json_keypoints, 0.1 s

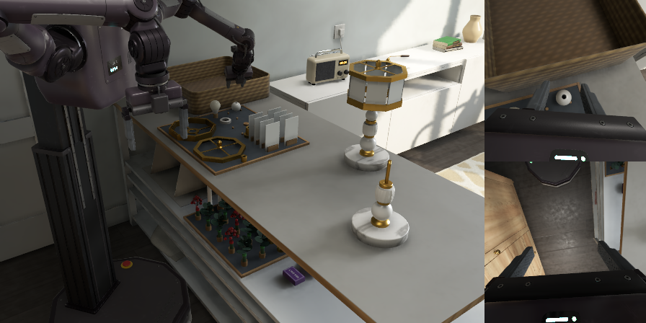R 383 -277 1121, 0 0 -100, 69 72 0, 110. L 207 772 869, -34 54 -77, 85 53 0, 52. Base. Camera 863 -1149 1594, -27 83 -48, 95 31 -1
{"right": {"points": [382.9, -277.4, 1240.8, 337.4, -324.1, 1120.9, 427.6, -230.5, 1120.8]}, "left": {"points": [247.9, 707.4, 961.7, 237.9, 791.6, 869.5, 176.5, 753.2, 869.4]}, "base": [0.0, 0.0, 0.000]}

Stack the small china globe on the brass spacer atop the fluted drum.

{"right": {"points": [383.5, -277.4, 1240.6, 338.0, -324.1, 1120.7, 428.2, -230.5, 1120.4]}, "left": {"points": [249.0, 707.8, 920.9, 239.1, 792.1, 828.6, 177.7, 753.7, 828.6]}}
